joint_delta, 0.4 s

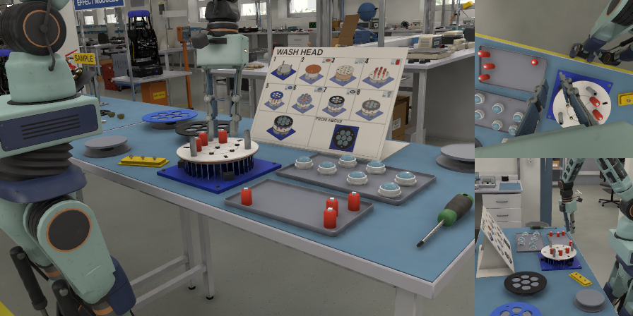R joints 3 32 -52 122 23 42 82, 263 -309 149, -15 -7 -99, -48 87 1, 31. Torso joints 440. Base. Camera -380 -1000 371, 67 68 -30, 70 -71 -6

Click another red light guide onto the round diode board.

R608642532403569516550500
